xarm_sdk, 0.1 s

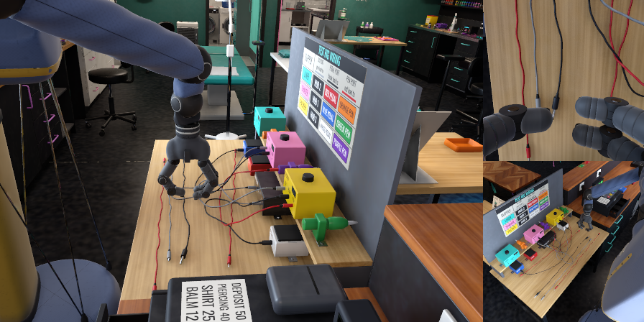R 491 -581 966, 1 0 -100, 96 -27 1, 20, tips 0 -22 158, 15 21 160, -15 20 160. Base. Camera 303 -1469 1501, 32 85 -43, 94 -33 5
arm.set_servo_cartesian([490.6, -581.4, 965.9, 179.5, -0.4, 74.3])
arm.set_gripper_position(114)
arm.move_thumb(0.0, -22.5, 158.5)
arm.move_index(15.2, 20.6, 160.0)
arm.move_middle(-15.2, 20.2, 160.1)
base.move(0.0, 0.0, 0.0)

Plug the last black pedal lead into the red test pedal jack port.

arm.set_servo_cartesian([475.5, -609.9, 928.3, 179.5, -0.4, 68.8])
arm.move_thumb(0.0, -23.1, 158.6)
arm.move_index(15.2, 20.7, 160.0)
arm.move_middle(-15.2, 20.0, 160.2)
